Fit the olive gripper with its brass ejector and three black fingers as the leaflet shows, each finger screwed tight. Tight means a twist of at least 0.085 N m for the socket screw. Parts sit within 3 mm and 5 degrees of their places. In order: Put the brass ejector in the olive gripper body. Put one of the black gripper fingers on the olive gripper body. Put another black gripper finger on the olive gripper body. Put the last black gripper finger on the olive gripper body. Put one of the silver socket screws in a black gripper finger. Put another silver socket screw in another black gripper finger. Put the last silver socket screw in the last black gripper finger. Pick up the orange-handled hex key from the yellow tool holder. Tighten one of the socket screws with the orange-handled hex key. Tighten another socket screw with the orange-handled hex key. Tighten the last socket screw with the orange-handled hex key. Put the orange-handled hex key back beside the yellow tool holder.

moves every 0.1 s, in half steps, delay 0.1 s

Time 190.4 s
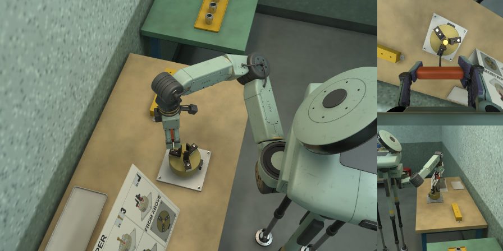C558 R489784423503600500513500401078e556757470

hold
R500502500500544500500e519474492
R500502500500588500500
R500502500500606500500e540444478
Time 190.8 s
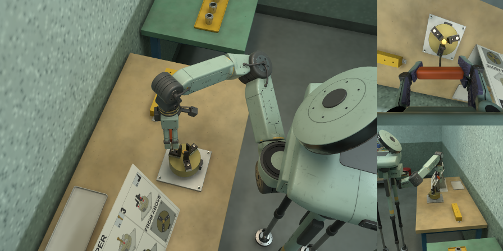C558 R489784423503600499491500400078e558755469

R499502498502604499500e530460484
R499502498500604500500e514482492
R500502500500604500500e509498500
R500502500500606500500e505506504
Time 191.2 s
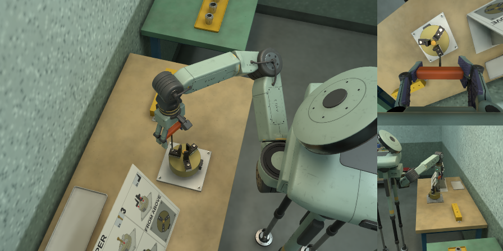C558 R489784422502600498423500436078e564747466

R500500500500604500500e503508505
R500502500500604500500e505502502
R498502501500604500500e507500501
R498500501500604500500e504504503
